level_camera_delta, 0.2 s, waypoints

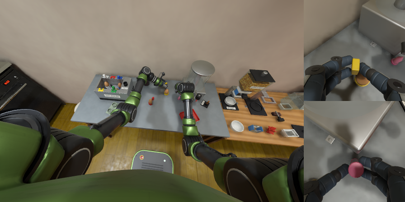R 252 721 519, 30 93 20, 56 0 -83, 15, tips 0 -16 144, 12 16 146, -12 16 146. L 122 689 608, 62 68 38, 52 0 -85, 7, tips 0 13 145, 12 -10 147, -12 -10 147. Base. Camera 808, 0 85 53, 100 0 0

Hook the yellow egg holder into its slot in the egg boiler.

R489481502500496500485t500512495i500489496m500489496 L493464499500497500493t500487495i500511496m500510496 B500500500
